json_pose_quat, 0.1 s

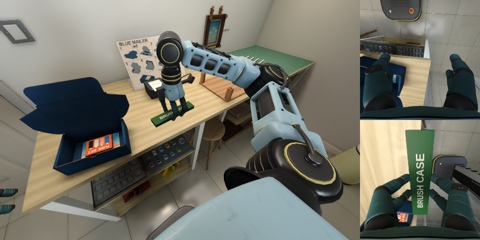R 410 -228 953, 0 -1 -100, -100 -1 0, 35, tips 19 -25 131, 19 26 131, -19 26 131, -19 -25 131. L 378 292 960, 0 -10 -99, 0 99 -10, 112, tips 19 66 131, 19 -66 131, -19 -66 131, -19 66 131. Base. Head -36 47. Camera 118 -46 1274, 55 -40 -73, -59 -81 0
{"right": {"position": [0.410, -0.228, 0.953], "rotation": [0.001, 0.709, -0.705, 0.002], "gripper": 0.035, "thumb": [0.019, -0.025, 0.131], "index": [0.019, 0.026, 0.131], "middle": [-0.019, 0.026, 0.131], "ring": [-0.019, -0.025, 0.131]}, "left": {"position": [0.378, 0.292, 0.960], "rotation": [0.001, -0.001, -0.999, 0.052], "gripper": 0.112, "thumb": [0.019, 0.066, 0.131], "index": [0.019, -0.066, 0.131], "middle": [-0.019, -0.066, 0.131], "ring": [-0.019, 0.066, 0.131]}, "base": [0.000, 0.000, 0.000], "head": [-0.630, 0.818]}

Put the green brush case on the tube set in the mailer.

{"right": {"position": [0.410, -0.228, 0.954], "gripper": 0.020, "thumb": [0.019, -0.017, 0.128], "index": [0.019, 0.013, 0.128], "middle": [-0.019, 0.013, 0.128], "ring": [-0.019, -0.013, 0.128]}, "left": {"position": [0.377, 0.292, 0.960], "rotation": [0.000, -0.001, -0.999, 0.052], "middle": [-0.019, -0.066, 0.130]}, "base": [0.014, 0.056, -0.061]}
